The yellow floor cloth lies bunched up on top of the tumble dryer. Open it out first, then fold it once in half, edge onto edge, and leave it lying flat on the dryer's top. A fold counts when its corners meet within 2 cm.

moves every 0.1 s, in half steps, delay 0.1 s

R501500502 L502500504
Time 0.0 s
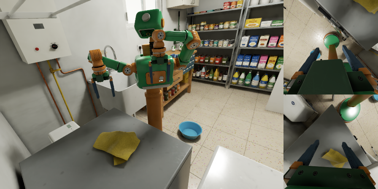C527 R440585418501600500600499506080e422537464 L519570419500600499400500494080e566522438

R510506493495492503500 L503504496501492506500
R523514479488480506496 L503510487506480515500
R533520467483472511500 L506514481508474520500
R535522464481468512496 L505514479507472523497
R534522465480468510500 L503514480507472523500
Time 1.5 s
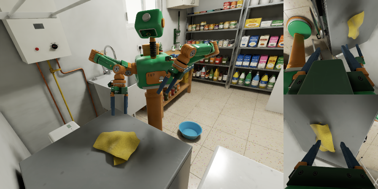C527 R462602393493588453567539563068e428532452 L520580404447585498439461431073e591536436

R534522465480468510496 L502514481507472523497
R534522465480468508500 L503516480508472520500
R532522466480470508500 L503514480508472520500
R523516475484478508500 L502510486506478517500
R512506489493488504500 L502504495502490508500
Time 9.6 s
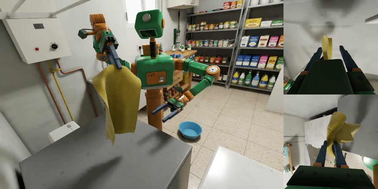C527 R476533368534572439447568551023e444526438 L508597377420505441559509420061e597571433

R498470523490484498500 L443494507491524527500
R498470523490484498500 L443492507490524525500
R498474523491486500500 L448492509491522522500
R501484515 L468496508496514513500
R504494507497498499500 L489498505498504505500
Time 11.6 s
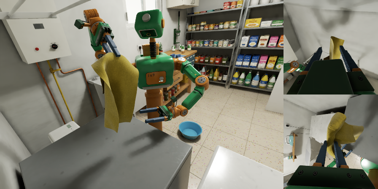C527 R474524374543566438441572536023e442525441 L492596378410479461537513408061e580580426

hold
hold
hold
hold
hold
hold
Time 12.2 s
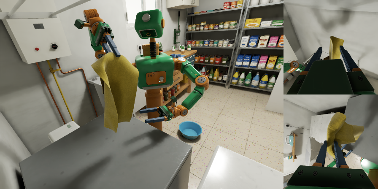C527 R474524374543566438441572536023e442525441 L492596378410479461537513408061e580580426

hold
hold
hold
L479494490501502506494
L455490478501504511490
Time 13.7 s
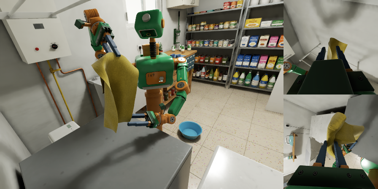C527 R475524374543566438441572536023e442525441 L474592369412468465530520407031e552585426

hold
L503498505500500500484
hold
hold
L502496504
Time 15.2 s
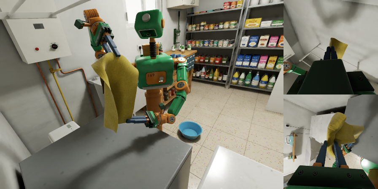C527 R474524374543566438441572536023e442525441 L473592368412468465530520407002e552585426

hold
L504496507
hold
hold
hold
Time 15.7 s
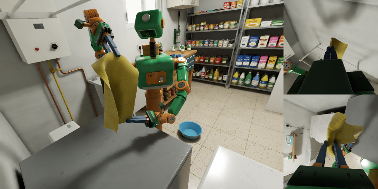C527 R474524374543566438441572536023e442525441 L474591369412468465530520407002e553585425

R507538483 L505490511514502502500
R511576461 L509480518531506504500
R514590452 L511476521536510504500
R514590452 L509474522536512504500
R513590455 L509474522536510504500e537466492
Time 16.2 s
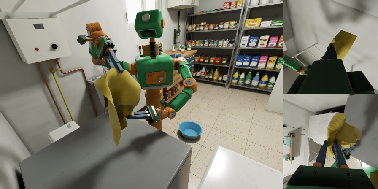C527 R477539366543566438441572536023e437532439 L475588371411474462526540412002e562581423

R513590455499500503500 L508474525536510504500
R513590455e499522485 L507476523539510505500
R515590454e506514486 L508476520539510505500
R514590452e513514477 L511476521536510504500
R511584456498500501507e516518474 L511476521536510504500
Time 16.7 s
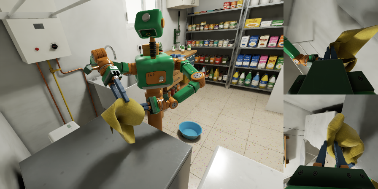C527 R480564353543566439441572536023e435539435 L477581376409484462517569430002e572573422

R504550478 L508476520536510504500
R499514498498500501516 L506476520536510504500
R498494510 L507474521536510504500
R498492510500500500519 L508474520536508504500
R497492508 L509474518536506504500
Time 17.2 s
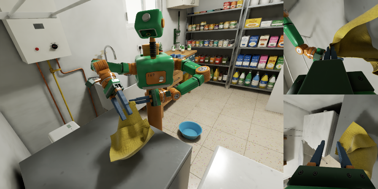C527 R480572349543566438441572535051e436541433 L479575381406493466509589456002e578565423

R497488511500500500503 L509474513539506505500
R482460532 L507474514539502505500
R467434553500502500500 L507474514538500503500e510470506
R458430567501502497500 L506472517537498501500
R454442569505504493500 L506472517537498501500
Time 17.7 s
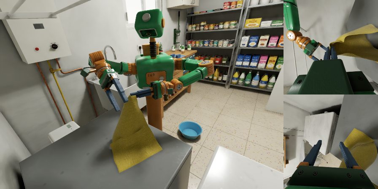C527 R475562356543565438441573536062e432539438 L481568383405502468505599490002e582557424

R457466560511512486500 L507472514538498503500
R461488551516518478503 L509472509538498503500
R462502549520520474500 L508472507538498503500
R461506551519520472500 L507472510538498503500
R460508554519520472500 L507472510538498503500
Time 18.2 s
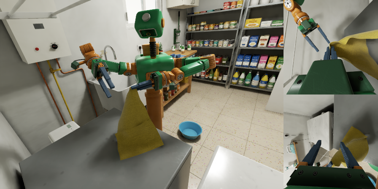C527 R464556369546565439458576549065e424542449 L482562385406510468503598522002e585550426

R459510555519520472500 L507470510538498503500
R460510554519520472500 L509470509538498503500
R459510552519520472500 L509472509538498503500
R459510552520520474500 L508474507538498503500
R459510552520520474500 L507474505538496503500
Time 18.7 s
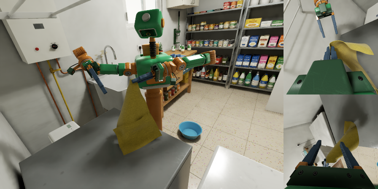C527 R451558384552561441492573568065e418552459 L484553387406520472500582557002e586545428

R462510553519520472500 L507474505537496501500
R465510550518520475500 L508474507537494501500
R478506532512512485500 L508474507537492501500
L507474505536490500500
R502500504 L508474503536488500500
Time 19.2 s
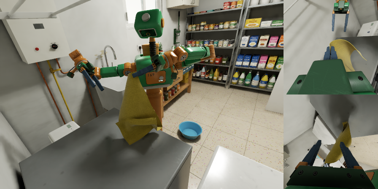C527 R442560395556558441516563576065e416562465 L486546388407528475495557582002e584539430

L508476503537488501500
L507476505537488501500
R502500504 L505476506536490500500
L505476506536490500500
L506478504537488501500
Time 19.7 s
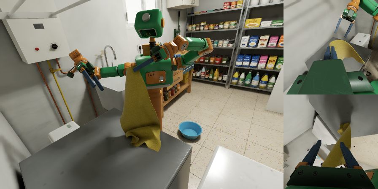C527 R442560395556559441516562577065e416562465 L487540389410537476485526595002e581531434

L506478504537488501500
L506478504534490500500
L505486504521494501500
hold
hold
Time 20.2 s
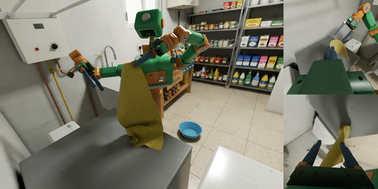C527 R442560395556559441516562577065e416562465 L488535389412542479477500597002e576527435

hold
hold
hold
R504498503 L503500501
L502500499
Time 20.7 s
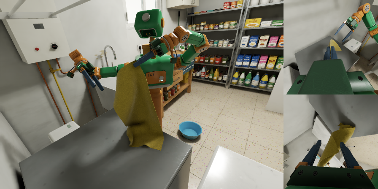C527 R442560395556559441516562577065e416562465 L488535389412542479477500597002e576527435

hold
hold
hold
hold
L502500504502500499500
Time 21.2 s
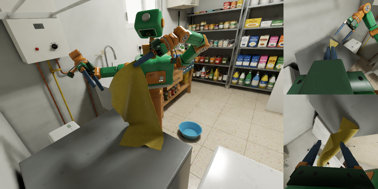C527 R443560395556559441516562577065e416562465 L488535389412542479477500597002e576527435

hold
hold
hold
hold
hold
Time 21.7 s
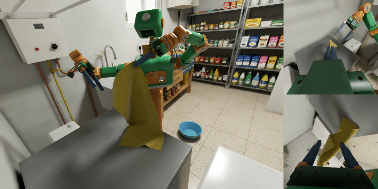C527 R443560395556559441516562577065e416562465 L488535389412543479477500597002e576527435

hold
hold
hold
hold
hold
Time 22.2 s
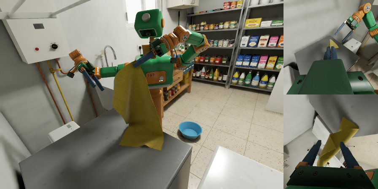C527 R443560395556559441516562577065e416562465 L488535389412542479477500597002e576527435

hold
hold
hold
hold
hold
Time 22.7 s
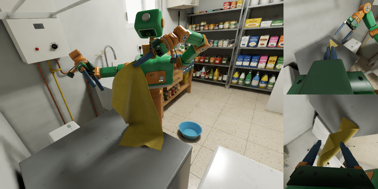C527 R443560395556559441516562577065e416562465 L488535389412542479477500597002e576527435

hold
hold
hold
hold
hold
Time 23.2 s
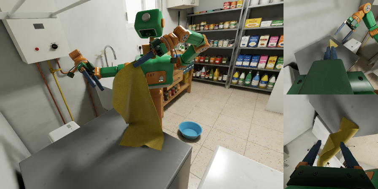C527 R443560395556559441516562577065e416562465 L488535389412542479477500597002e576527435

hold
hold
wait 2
R502498504502502499500
R504500503
R505500504504504498500
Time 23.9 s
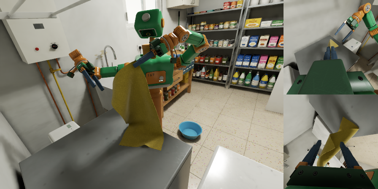C527 R443560395555559441516562577065e416562465 L488535389412542479477500597002e576527435

R507500505506506495500
R508500507508508494500
R508502507510510493500
R510502506513510491500e501506493 Le498500501
R513502507512512489500e502506490 Le500508496
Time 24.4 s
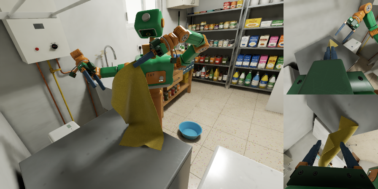C527 R444561395555560441523557579065e416562465 L488535389412542479477500597002e576527435

R515500508514514488500e501506493 L504500503e498508492
R515502508517516489500e502506490
R517500507517516489500e502502486
R520500508517516489500e501500488
R520498508517518489500e501500488
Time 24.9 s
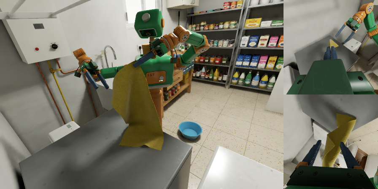C527 R447561397553563443540541582065e416564462 L488535389412542479477500597002e576527434

R522498507517520489500e501498488
R522496507515520490500e502500486
R522494507515520490500e502498481
R521492505514522493500e502494481
R521492505514522493500e504490482 Le497500499
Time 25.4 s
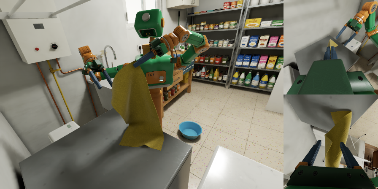C527 R452561398549567443558524578065e417564458 L488535389412542479477500597002e576527434

R519490506512524494500e504490482 Le496500500
R517490507509524495500e503490485
R514488506507524496500e504486487 Le497496499
R512486505507524496500e505482488 Le496498500
R509486504504524495500e504486491
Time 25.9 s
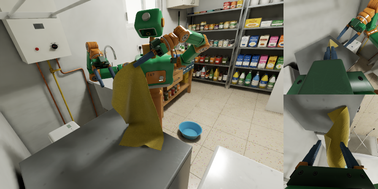C527 R456559399539571441575513564065e418560454 L488535389412542479477500597002e576527434

R507486505503526496500e505482493
R505486506501524497500e504480495
R504486507499522498500e504482495
R503488505499520498500e504482498
R500488504499518498500e502486499
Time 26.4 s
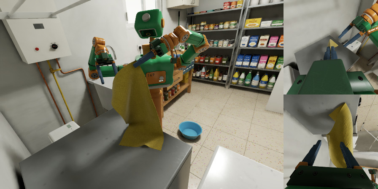C527 R457556400526572435589509545065e419555452 L488535389412543479477500597002e576527435

R500490504499516498500e501488502
R500492504499514498500
R500492504499510498500
R500494504499506498500
hold
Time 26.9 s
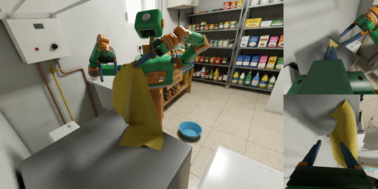C527 R457553400517571432594508532065e420552452 L488535389412542479477500597002e576527435

hold
R508506494504508512495e509486482
R513512486507516521491e523470461
R518514482507518528500e528464459
R515514481507518526495e528462467
